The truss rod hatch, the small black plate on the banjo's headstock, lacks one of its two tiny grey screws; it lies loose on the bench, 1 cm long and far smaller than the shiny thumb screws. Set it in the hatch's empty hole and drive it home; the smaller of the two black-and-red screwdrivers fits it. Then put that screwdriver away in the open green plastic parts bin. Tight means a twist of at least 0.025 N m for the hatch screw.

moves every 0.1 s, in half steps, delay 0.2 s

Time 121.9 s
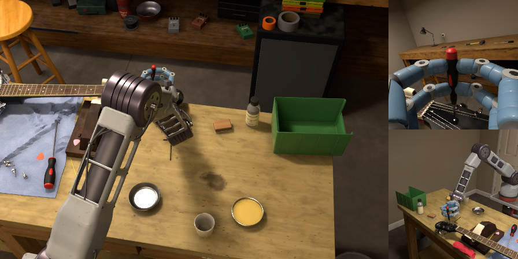C552 R456754509463492592591517538009t519487630i518512630m482509631r482490631e460677409

R495502502487562501500
R495502502487562501500
R495502502489564502500
R495502502489564500500
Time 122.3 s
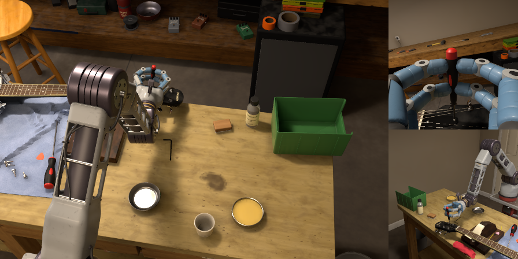C552 R457754509512502599597519488009t519487630i518512630m482509631r482490631e443668408

R494502504489564500500
R494502504489562502500
R494502504489562502500
R495502507489564500500
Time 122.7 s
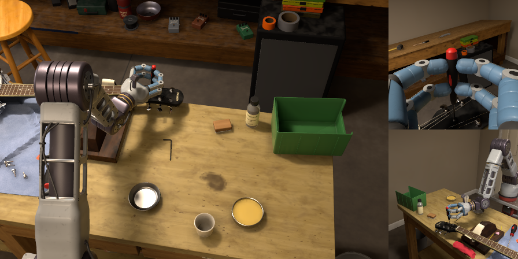C552 R458755509554509584582517445009t519487630i518512630m482509631r482490631e426666410

R495502507489564500500
R495502507489562500500
R495502507489562500500
R495502507491564501500
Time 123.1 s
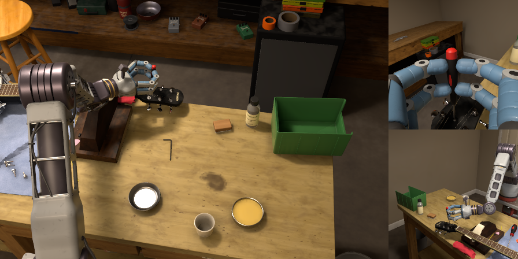C552 R458755509585516551550511414009t519487630i518512630m482509631r482490631e414672414

R495502507491562501500
R496502505491552501500
R499502504494538500500
R499498504498522499500
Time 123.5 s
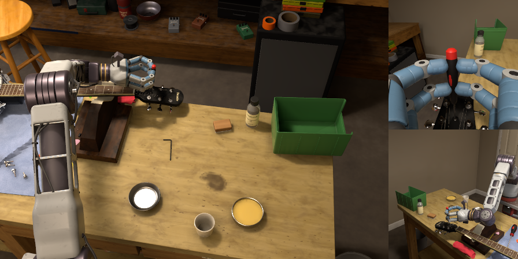C552 R458755508598519509508503400009t519487630i518512630m482509631r482490631e409688424

R499492502
R500490500504488500500
R502488501509468499500
R501490498511450498500
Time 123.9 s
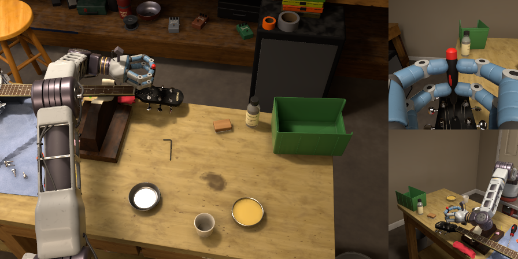C552 R458754508598519496496501400009t519487630i518512630m482509631r482490631e409698428

R501496496513436499500
R502498494515430501500
R504502495513426501500
R504502495513428501500
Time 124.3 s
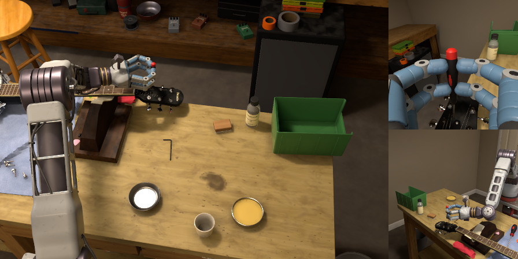C552 R458752509592516536535509407009t519487630i518512630m482509631r482490631e410680419

R504502495513430501500
R503500497511432500500
R505502498511434500500
R504500500513434501500
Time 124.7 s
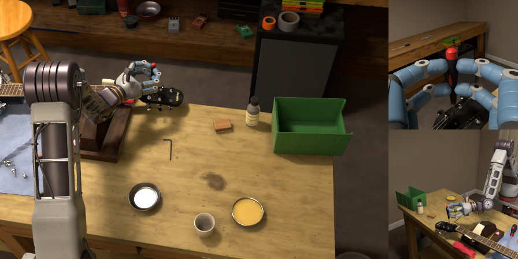C552 R458753509561511579577516438009t519487630i518512630m482509631r482490631e419667410

R504500500515434499500
R506498500515432499500
R506500502515430499500
R508498501515428499500
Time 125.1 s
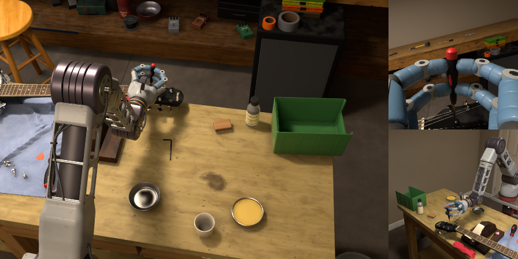C552 R457752509518503598596520482009t519487630i518512630m482509631r482490631e436665407

R508498501515426499500
R510498502517422500500
R509498504518420498500
R509498504518420498500
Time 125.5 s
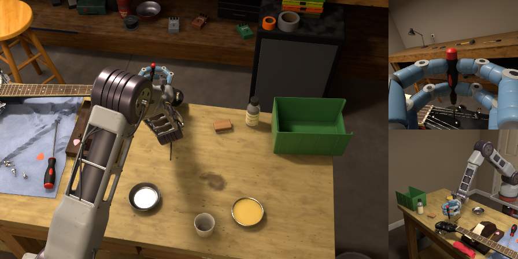C552 R456752509467493594592519534009t519487630i518512630m482509631r482490631e456672408

R507498503517422500500
R509502504515428499500
R507500505513434499500
R505500504513444501500
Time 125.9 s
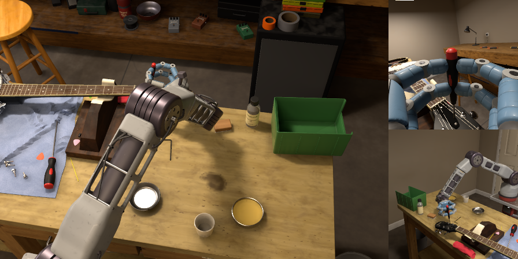C552 R456752508421485560559512580009t519487630i518512630m482509631r482490631e471691413

R501500503510454502500
R500500500506470500500
R500500500504486501500
hold
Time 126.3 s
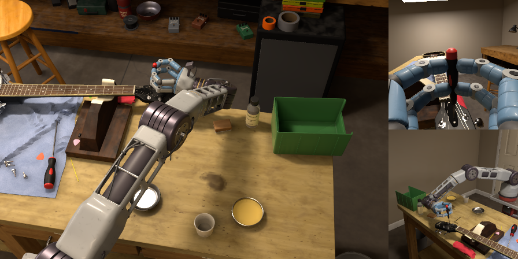C552 R456752508405482524524505597009t519487630i518512630m482509631r482490631e475715420

hold
hold
R497506501
R497512501
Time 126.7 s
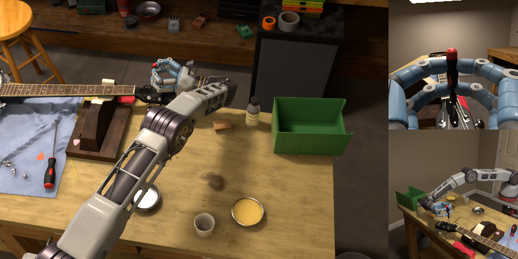C552 R456752508404481521520504598009t519487630i518512630m482509631r482490631e475721421

R497512501
R500508500
R498506499
R500506500
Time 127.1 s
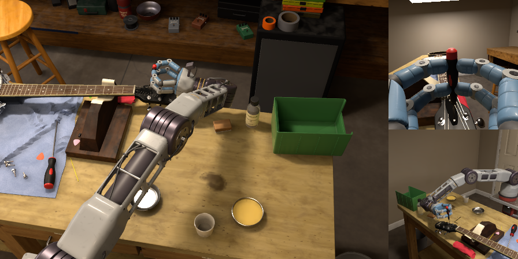C552 R456754508404481521521504598009t519487630i518512630m482509631r482490631e475722421

hold
R500502500
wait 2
R500502500498512499500
R498502499494528500500
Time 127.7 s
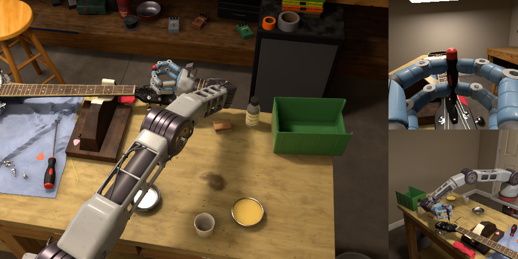C552 R456755508404481521521504598009t519487630i518512630m482509631r482490631e475722421

R499502497492542499500
R497502497490552498500
R497502497489558500500
R497502497489560500500
